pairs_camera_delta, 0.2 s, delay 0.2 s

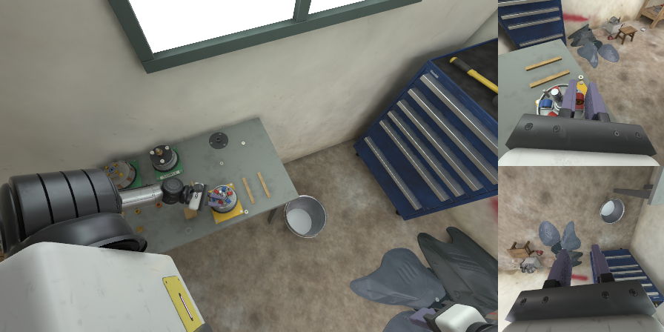R 329 296 381, 0 42 91, -44 -82 37, 35. L -116 135 803, 92 27 29, -18 94 -29, 17. Base. Head 54 65. Camera 899, 0 -42 -91

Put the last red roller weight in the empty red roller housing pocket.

R: position x=+0 y=+0 z=+1 | L: position x=+0 y=+4 z=+16 rotation rx=-0.3 ry=-0.2 rz=+0.0 grip=-2 | base forward=+0 left=+0 turn_left=+0.0
